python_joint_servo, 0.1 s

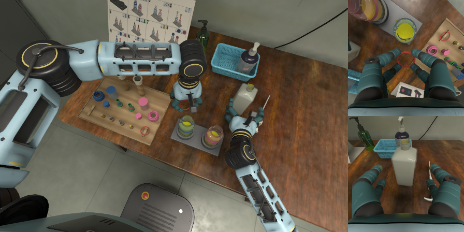R joints 14 38 -41 111 -21 -51 155, 583 -188 127, 94 1 -35, 1 -100 0, 94, tips 18 -55 131, 19 55 131, -19 55 131, -19 -55 131. L joints 91 16 -95 81 92 -86 4, 498 23 174, -1 0 -100, -49 87 1, 20, tips 19 18 131, 19 -18 131, -19 -18 131, -19 18 131. Torso joints 678. Base. Camera 211 -41 711, 39 14 -91, 36 -93 1
right.servo_j([0.248, 0.670, -0.718, 1.945, -0.365, -0.882, 2.712])
right.gripper.move(0.094)
right.move_thumb(0.018, -0.055, 0.131)
right.move_index(0.019, 0.055, 0.131)
right.move_middle(-0.019, 0.055, 0.131)
right.move_ring(-0.019, -0.055, 0.131)
left.servo_j([1.589, 0.284, -1.658, 1.414, 1.605, -1.495, 0.066])
left.gripper.move(0.020)
left.move_thumb(0.019, 0.018, 0.131)
left.move_index(0.019, -0.018, 0.131)
left.move_middle(-0.019, -0.018, 0.131)
left.move_ring(-0.019, 0.018, 0.131)
torso.move(0.678)
base.move(0.000, 0.000, 0.000)

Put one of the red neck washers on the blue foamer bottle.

right.servo_j([0.249, 0.671, -0.718, 1.946, -0.365, -0.882, 2.712])
right.move_ring(-0.019, -0.056, 0.131)
left.servo_j([1.585, 0.277, -1.660, 1.409, 1.599, -1.485, 0.069])
left.gripper.move(0.005)
left.move_thumb(0.018, 0.014, 0.130)
left.move_index(0.019, -0.011, 0.128)
left.move_middle(-0.019, -0.011, 0.128)
left.move_ring(-0.019, 0.010, 0.129)
